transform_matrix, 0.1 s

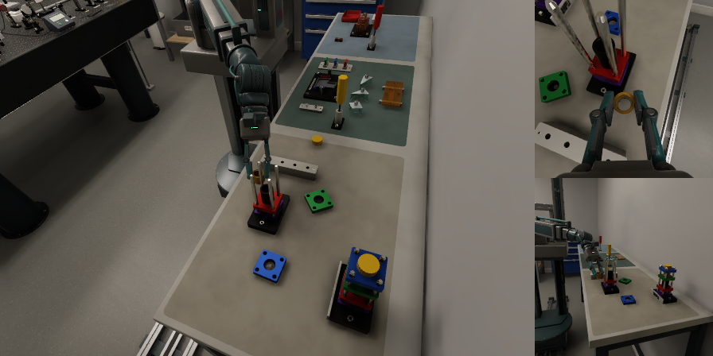R 601 391 69, 65 25 -72, 36 -93 0, 29. Camera 1010 624 572, -59 -30 -75, -37 93 -8
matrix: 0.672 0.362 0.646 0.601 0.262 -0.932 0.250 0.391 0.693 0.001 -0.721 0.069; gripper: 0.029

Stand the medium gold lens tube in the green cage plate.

matrix: 0.657 0.410 0.632 0.575 0.297 -0.912 0.284 0.448 0.693 0.001 -0.721 0.066; gripper: 0.000
